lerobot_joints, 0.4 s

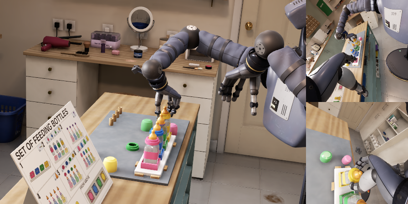R joints 108 49 -116 101 112 -111 -160, 422 -314 126, 0 0 -100, -88 -48 0, 45, tips 15 14 124, 24 75 125, 6 75 125, -10 40 66, -22 39 60. L joints 95 64 -55 115 127 -90 -21, 370 200 342, 0 0 -100, -9 100 0, 96, tips 15 12 123, 21 -106 124, 4 -106 125, -13 -107 122, -28 -104 102. Torso joints 661. Camera 1022 1429 784, -29 -91 -32, -96 28 7
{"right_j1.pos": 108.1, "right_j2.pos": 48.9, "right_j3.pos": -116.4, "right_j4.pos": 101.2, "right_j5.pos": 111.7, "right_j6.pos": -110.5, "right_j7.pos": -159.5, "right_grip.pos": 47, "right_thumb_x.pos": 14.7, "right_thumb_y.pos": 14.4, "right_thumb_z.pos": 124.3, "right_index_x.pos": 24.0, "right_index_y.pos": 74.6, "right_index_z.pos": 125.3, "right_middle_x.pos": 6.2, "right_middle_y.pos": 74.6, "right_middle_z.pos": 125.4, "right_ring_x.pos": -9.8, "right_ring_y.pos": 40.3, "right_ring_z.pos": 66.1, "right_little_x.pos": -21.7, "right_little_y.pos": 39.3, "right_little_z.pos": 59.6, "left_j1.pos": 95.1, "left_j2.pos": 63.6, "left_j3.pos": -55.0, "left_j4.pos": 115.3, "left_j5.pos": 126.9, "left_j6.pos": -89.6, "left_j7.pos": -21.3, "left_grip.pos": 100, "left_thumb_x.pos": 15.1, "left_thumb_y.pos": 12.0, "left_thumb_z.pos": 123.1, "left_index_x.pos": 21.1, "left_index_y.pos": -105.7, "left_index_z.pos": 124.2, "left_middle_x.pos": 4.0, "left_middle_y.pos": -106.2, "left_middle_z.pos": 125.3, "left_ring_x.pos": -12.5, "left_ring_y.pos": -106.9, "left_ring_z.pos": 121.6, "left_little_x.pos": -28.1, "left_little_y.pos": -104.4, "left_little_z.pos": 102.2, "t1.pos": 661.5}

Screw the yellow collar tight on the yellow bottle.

{"right_j1.pos": 107.1, "right_j2.pos": 53.5, "right_j3.pos": -116.3, "right_j4.pos": 94.2, "right_j5.pos": 125.3, "right_j6.pos": -103.7, "right_j7.pos": -134.5, "right_grip.pos": 29, "right_thumb_x.pos": 16.6, "right_thumb_y.pos": 37.5, "right_thumb_z.pos": 119.9, "right_index_x.pos": 22.8, "right_index_y.pos": 64.6, "right_index_z.pos": 123.1, "right_middle_x.pos": 6.3, "right_middle_y.pos": 64.7, "right_middle_z.pos": 122.0, "right_ring_x.pos": -9.8, "right_ring_y.pos": 40.3, "right_ring_z.pos": 60.8, "right_little_x.pos": -20.5, "right_little_y.pos": 39.3, "right_little_z.pos": 56.2, "left_j1.pos": 95.1, "left_j2.pos": 63.6, "left_j3.pos": -55.0, "left_j4.pos": 115.4, "left_j5.pos": 126.9, "left_j6.pos": -89.6, "left_j7.pos": -21.2, "left_grip.pos": 100, "left_thumb_x.pos": 15.1, "left_thumb_y.pos": 12.0, "left_thumb_z.pos": 123.1, "left_index_x.pos": 21.1, "left_index_y.pos": -105.7, "left_index_z.pos": 124.2, "left_middle_x.pos": 4.0, "left_middle_y.pos": -106.2, "left_middle_z.pos": 125.3, "left_ring_x.pos": -12.5, "left_ring_y.pos": -106.9, "left_ring_z.pos": 121.6, "left_little_x.pos": -28.1, "left_little_y.pos": -104.4, "left_little_z.pos": 102.2, "t1.pos": 661.6}
